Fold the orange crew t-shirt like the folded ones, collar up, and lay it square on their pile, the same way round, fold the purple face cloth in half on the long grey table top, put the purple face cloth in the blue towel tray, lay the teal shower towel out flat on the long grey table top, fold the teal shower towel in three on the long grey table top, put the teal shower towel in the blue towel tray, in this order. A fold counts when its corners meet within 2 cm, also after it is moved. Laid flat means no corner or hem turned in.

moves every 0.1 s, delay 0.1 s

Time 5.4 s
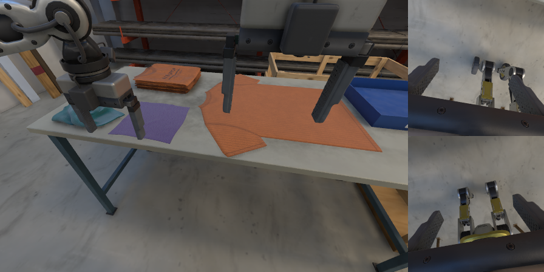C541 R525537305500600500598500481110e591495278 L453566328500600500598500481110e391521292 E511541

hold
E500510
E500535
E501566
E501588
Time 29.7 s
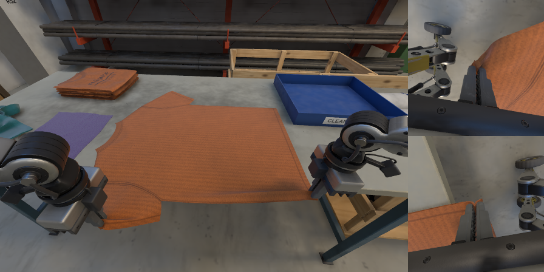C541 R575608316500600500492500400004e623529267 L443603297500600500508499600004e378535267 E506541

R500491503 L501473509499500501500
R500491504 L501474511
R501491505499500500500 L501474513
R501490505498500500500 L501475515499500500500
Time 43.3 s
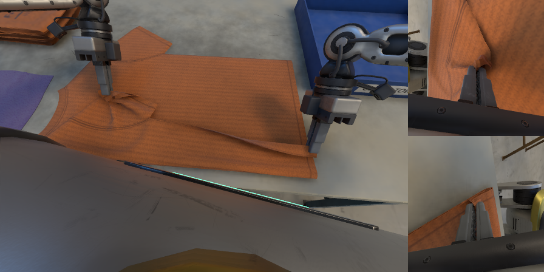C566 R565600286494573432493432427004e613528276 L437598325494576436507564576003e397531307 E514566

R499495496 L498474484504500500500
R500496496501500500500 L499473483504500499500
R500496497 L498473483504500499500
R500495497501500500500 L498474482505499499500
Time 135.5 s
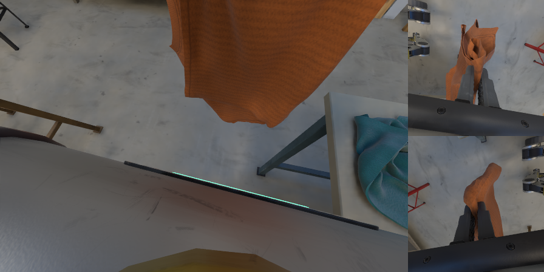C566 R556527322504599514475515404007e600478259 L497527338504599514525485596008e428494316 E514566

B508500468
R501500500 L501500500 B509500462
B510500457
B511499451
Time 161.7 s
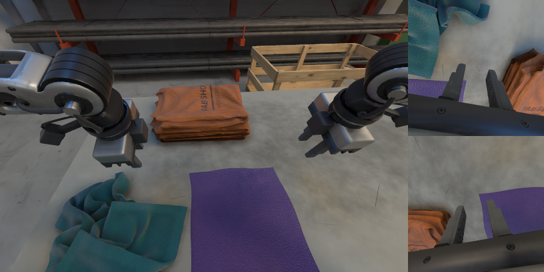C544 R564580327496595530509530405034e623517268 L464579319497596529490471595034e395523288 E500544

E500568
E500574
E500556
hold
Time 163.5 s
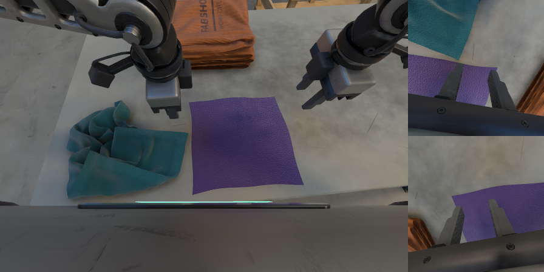C563 R559585316499599514508514401040e621514276 L488586310498599514491486599040e419523309 E500563

R494524484493500500500e496507510 L520524487494500499500
R494525484494500500500e497515510 L517525487493501499500
R494526485494500499500 L514526488494501499500
R496523489495500499500 L510523491495500499500
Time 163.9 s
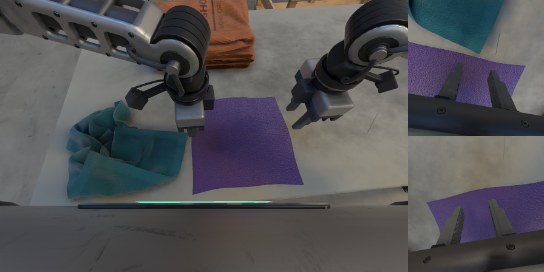C563 R556597308500600504509504400040e619518281 L497597304499600504492496600040e427531312 E500563

R498517493497501500500 L505517494
R499509496 L502509497499500500500
hold
L500500500
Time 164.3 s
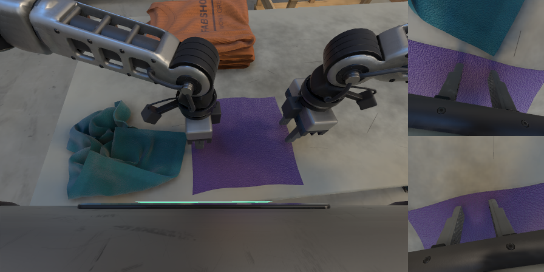C563 R555603306500600500508500400040e618520283 L499603302500600501492499600040e429534312 E500563

hold
R500500501 L500500500
R500502501 L500502500
R499505500 L499504499499500500500
R499506499 L499505499
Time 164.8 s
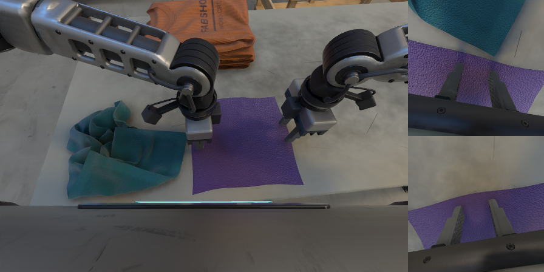C563 R555603306500600500508500400040e618521283 L499604302500600500492500600040e429534312 E500563

R500505499 L499505499
R500503500 L500503500
hold
hold
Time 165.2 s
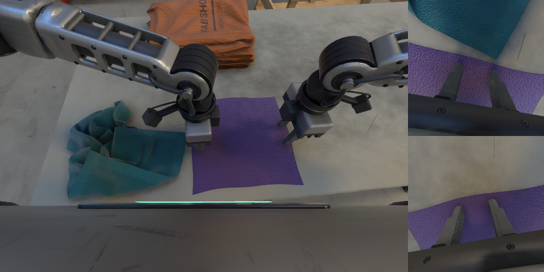C563 R555605306500600500508500400040e617521284 L499605301500600500492500600040e429535312 E500563

hold
R500501500 L500501500
R500503500 L500504500
R500504500 L500506500
R500501500 L500505500
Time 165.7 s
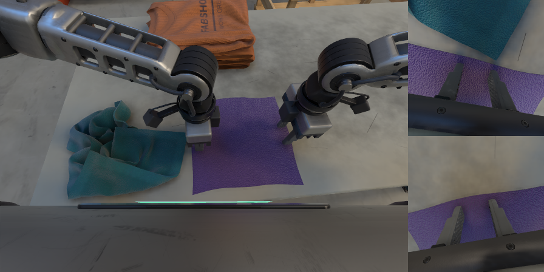C563 R555606306500600500508500400040e617522284 L499607301500600500492500600040e429536312 E500563

R500500500 L500503500
R500501500 L500503499
hold
R500501500 L500502500
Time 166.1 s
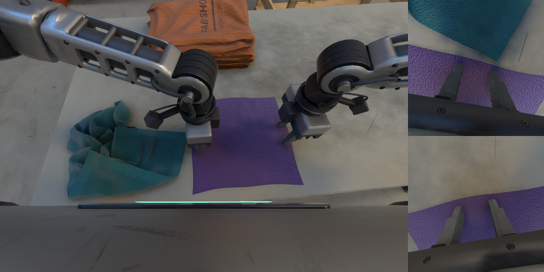C563 R555607306500600500508500400040e617522284 L499607301500600500492500600040e429536312 E500563

R500501500
R500502500
hold
hold
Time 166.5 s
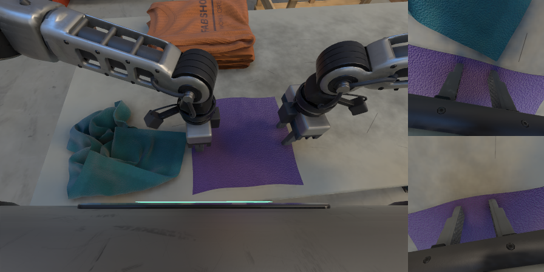C563 R555607306500600500508500400040e617522284 L499607302499600500492500600040e430536312 E500563

R500501500500500500491 L500502499500501499491
hold
R500502500 L500502500499500500500
R500502500500500500491
hold
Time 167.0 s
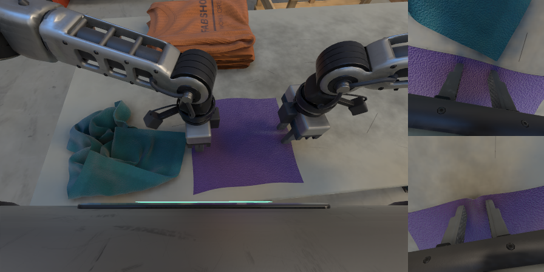C563 R555607306500600500508500400022e617522285 L499607302500600500492500600040e429536312 E500563

R501502500499500500491 L500502499500500500491
hold
R501502500500500500494 L500502500500500500491
hold
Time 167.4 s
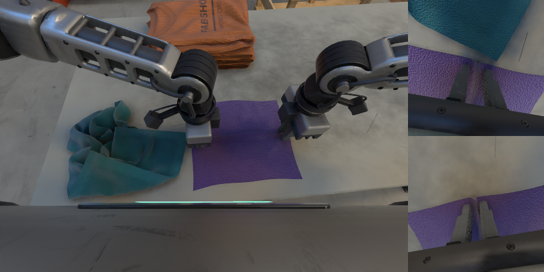C563 R555607306500600500508500400005e617522285 L499607301500600500492500600014e429536312 E500563

R500502500500500500497 L499503500499500500494
hold
L500503500500500500497
hold
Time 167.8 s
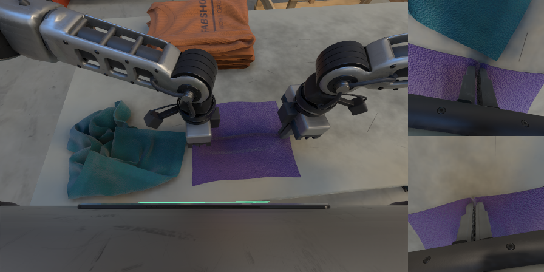C563 R555607306500600500508500400002e617522285 L499607302500600500492500600002e429537312 E500563

R500503501500500500497
hold
R501502500 L499502499499500500497
hold
L500503500
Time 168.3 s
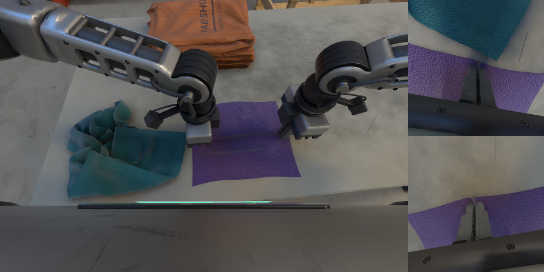C563 R555607306500600500508500400002e617522284 L499607301500600500492500600002e429536312 E500563

L500503500500500500500
hold
hold
R500497500 L499497500
R501491500 L499491500
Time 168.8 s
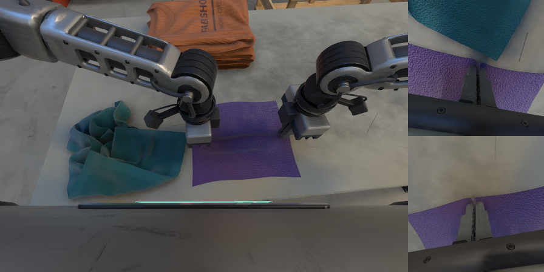C563 R555606306500600500508500400002e617522284 L499607301500600500492500600002e429536312 E500563

R501484500 L500484500
R500480500 L500480499
R500479500 L499479499
R500479500 L499479500
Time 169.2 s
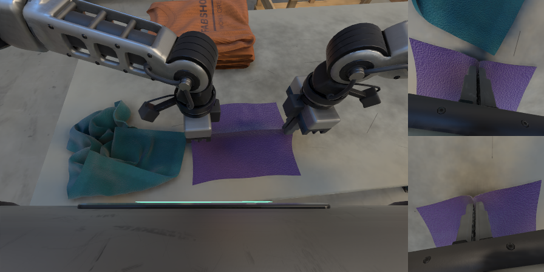C563 R555598306500600500508500400002e619519282 L499598301500600500492500600002e428532312 E500563

R501480499499500500500 L500480499
R501480498498500500500 L500479498499500500500
R500479498 L500479497
R500479497499500500500 L500480497498500500500
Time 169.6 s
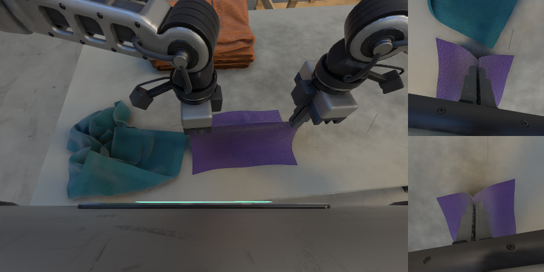C563 R555589305500600499508499400002e620516279 L499589300501600499492501600002e427527311 E500563

R501480495498500500500e501490494 L500480496
R501480495498500499500 L500480496498500500500
R501480494497500499500 L500480494497500500500
R501481493496500499500 L500481493496500500500
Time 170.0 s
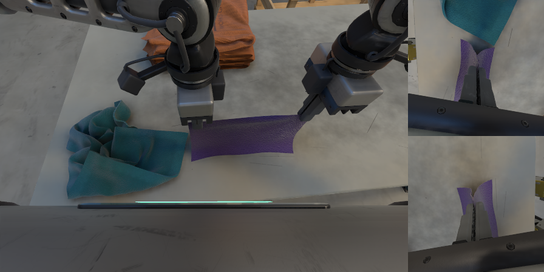C563 R555580303500600495508495400002e620512277 L499580298501600495492505600002e427523311 E500563

R501485494497500500500 L501485493497500500500
R501491495498500500500 L500491495498500500500
R501496497 L500495497
hold
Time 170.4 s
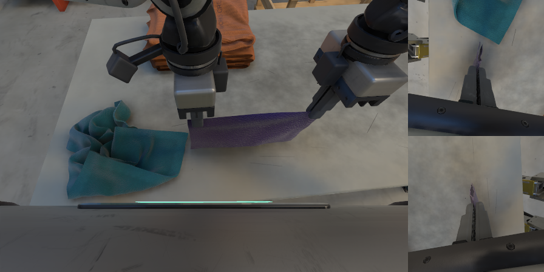C563 R556575301500600492508492401002e621511275 L499575296501600492492508599002e427521311 E500563

hold
R500500500
hold
hold
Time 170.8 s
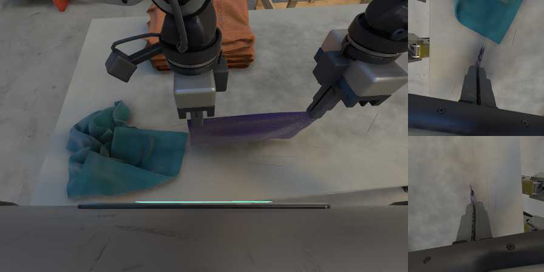C563 R556575301500600492508492401002e621511275 L499575296501600492492508599002e427521311 E500563

hold
hold
hold
hold
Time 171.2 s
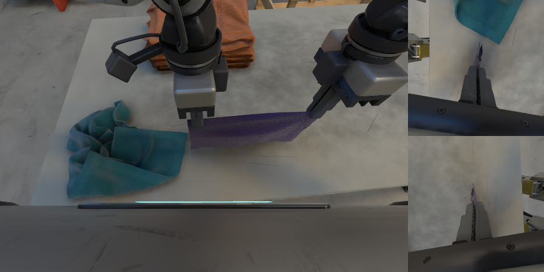C563 R556575301501600492508492401002e621511275 L499575296501600492492508599002e427521311 E500563

hold
hold
hold
hold
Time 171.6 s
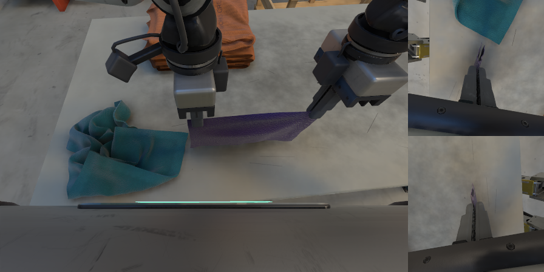C563 R556575301501600492508492401002e621511275 L499575296501600492492508599002e427521311 E500563

hold
hold
hold
hold
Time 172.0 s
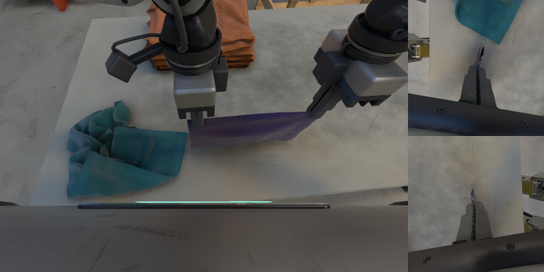C563 R556575301501600492508492401002e621511275 L499575296501600492492508599002e427521311 E500563

hold
hold
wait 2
R502502504498500500500 L502502503499500500500
R504504507497500499500 L503504507498500500500
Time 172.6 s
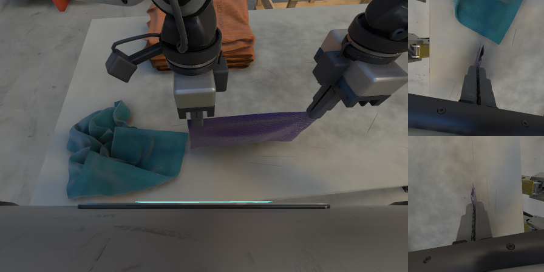C563 R556575301500600492508492401002e621511276 L499575296501600492492508599002e427521311 E500563

R505506510497500499500 L504506511497500500500
R504507512497500499500 L505507512496500500500
R503508513497500499500 L504508513496500500500
R502508513497500500500 L502508513496500500500
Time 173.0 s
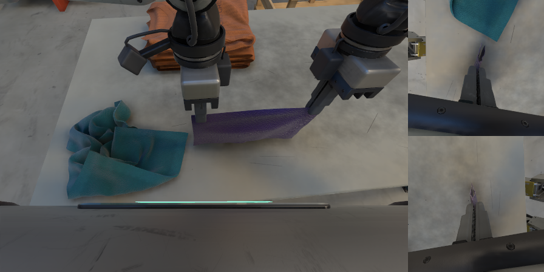C563 R558578306502599487508487401002e619512279 L501578301501599487492513599002e429524312 E500563

R500508513496500500500 L500508513496500500500
R499508513495500499500 L499508513496500500500
R499508513495500499500 L498508513495500499500
R499508512496499500500e490499512 L498509512495500499500
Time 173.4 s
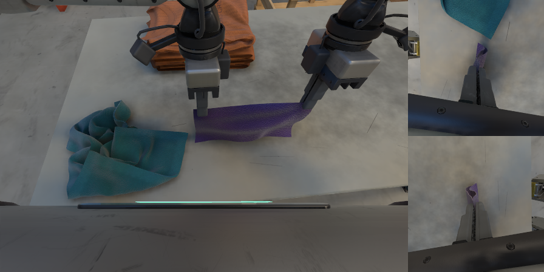C563 R558581311502598480507480402002e615513285 L501581307501598481492519598002e428528312 E500563

R499508512496500500500 L499509512496500500500
R499508513496500499500 L499509513496500500500
R499510512495500499500 L499509512495500499500
R499510512495500500500 L498509512495500499500
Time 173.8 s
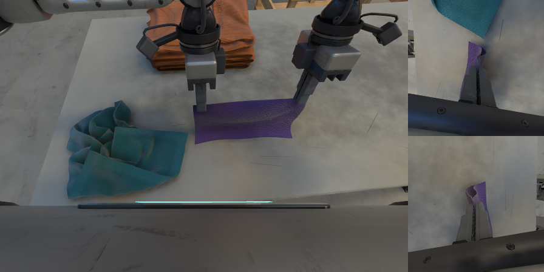C563 R557585317503596473508473404002e610514290 L501586313502596474492527596002e429532312 E500563

R499510511496500500500 L499510511496500500500
R499511511496500499500 L499511511496500500500
R499512510496500499500 L499511511496500500500
R499512510496500500500 L499512510496500499500
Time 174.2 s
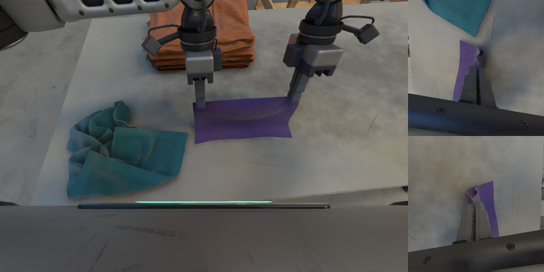C563 R556590322504594467507466406002e606517296 L500590318503594467492533594002e431535312 E500563

R499511511496500500500 L499512510496500499500
R499511511496500499500 L499511510496500500500
R499511511496500499500 L498511511496500500500
R499511511496500499500 L499511511495500500500
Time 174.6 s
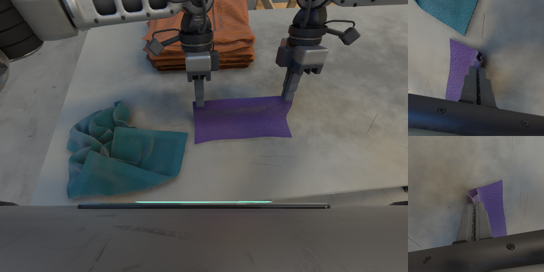C563 R556595327504592461507460408002e600521300 L500595322503592461493539592002e434539312 E500563

R499510511496500500500 L499511511495500499500
R499510511495500500500 L498510511496500499500
R499510511495500499500 L499510511496500500500
R499510511496500499500 L499510511496500500500
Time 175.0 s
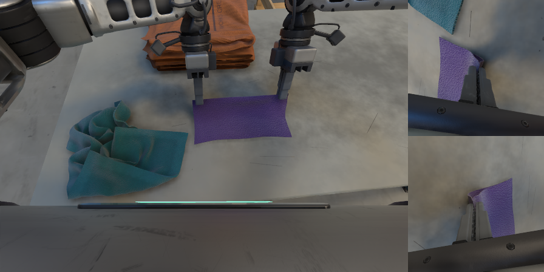C563 R555600332505589454507454412002e594525305 L499600327504589454493546589002e438542313 E500563

R499508509497500500500 L499507509497500500500
R499505506 L499504506498500500500
L500502503
L500501501
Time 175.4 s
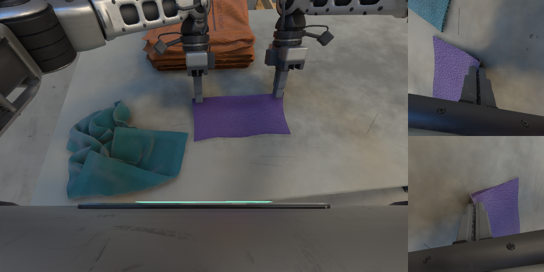C563 R555603335505587451507450413002e590528307 L499603331504587450493550586002e441544313 E500563

hold
R500500500499500500500
hold
hold
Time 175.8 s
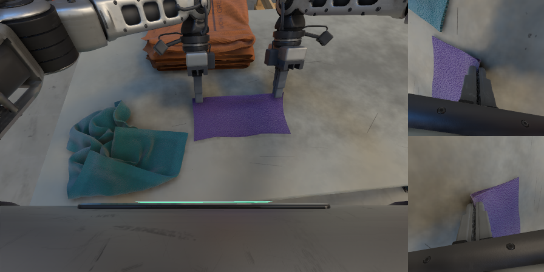C563 R555603335505587450507450414002e590528307 L499603331504587451493550587002e441544313 E500563

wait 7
R500500500500500500528 L500500500500500500528
hold
hold
hold
